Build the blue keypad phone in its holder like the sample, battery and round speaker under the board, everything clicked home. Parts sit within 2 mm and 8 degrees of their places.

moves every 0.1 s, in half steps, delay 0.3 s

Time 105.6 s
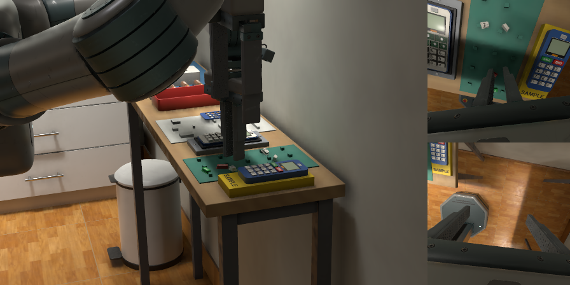C520 R503579501500600500529500404128e475536425 L505633592499600500559500419020e470557670

L498510499
hold
hold
L497500501
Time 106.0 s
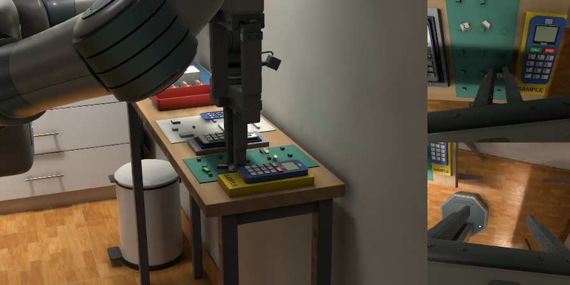C520 R503579501500600500529500404128e475536425 L505635589500600500547501412020e472559666

hold
hold
hold
L500498500498502499490
hold
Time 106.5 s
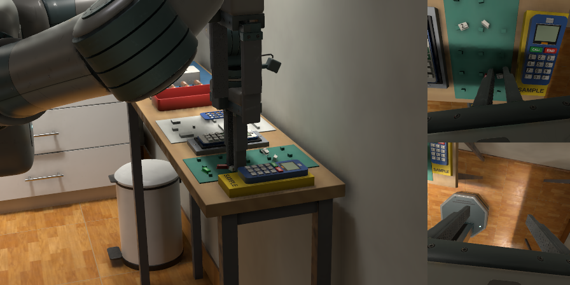C520 R503579501500600500529500404128e475536425 L505636588500600500547500412020e472560666

hold
L498498499500500500500
L497498501
L497494501
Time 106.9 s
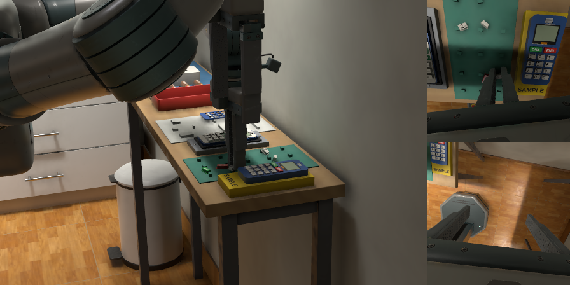C520 R503579501500600500529500404128e475536425 L505636588500600500546500411013e472560667

L498490504
L497484516500502500500
L495482535500504500500
L493480567500508500500
L491478600500512500500
